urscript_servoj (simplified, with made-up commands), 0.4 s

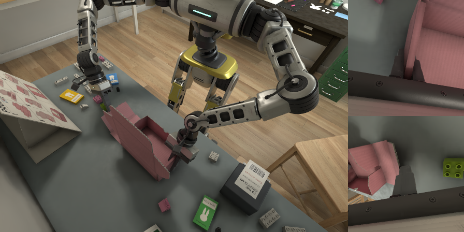R joints 85 53 -110 96 104 -40 40, 477 -181 64, 17 48 -86, -10 -86 -49, 0. L joints 88 38 -125 100 43 -45 84, 514 172 22, 51 -6 -86, -13 -99 0, 9. Torso joints 414. Base. Camera 764 325 699, -52 -33 -79, -58 81 5
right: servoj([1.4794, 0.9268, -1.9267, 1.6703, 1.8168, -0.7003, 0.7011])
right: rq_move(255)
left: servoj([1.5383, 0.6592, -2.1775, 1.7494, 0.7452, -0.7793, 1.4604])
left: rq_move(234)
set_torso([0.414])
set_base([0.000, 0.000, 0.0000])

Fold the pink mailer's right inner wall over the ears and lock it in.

right: servoj([1.4148, 0.8828, -1.9186, 1.6405, 1.8018, -0.6213, 0.6940])
left: servoj([1.5089, 0.6618, -2.1735, 1.7466, 0.6777, -0.7744, 1.4994])
left: rq_move(240)
set_base([0.000, 0.000, 0.0001])
